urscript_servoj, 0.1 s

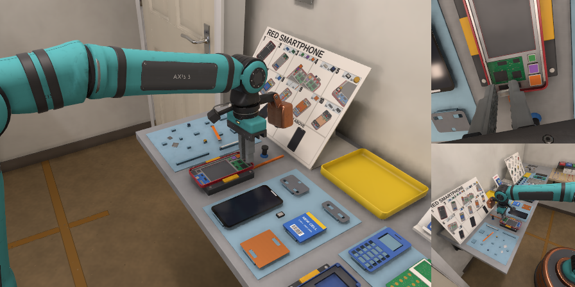R joints 5 9 96 -7 76 7, 733 -84 47, -3 -12 -99, 17 98 -12, 16. Camera 195 -590 594, 53 63 -57, 76 -65 0
servoj([0.0838, 0.1531, 1.6737, -0.1270, 1.3288, 0.1204])
rq_move(219)

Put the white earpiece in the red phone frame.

servoj([0.0855, 0.1556, 1.6822, -0.1267, 1.3176, 0.1192])
rq_move(223)
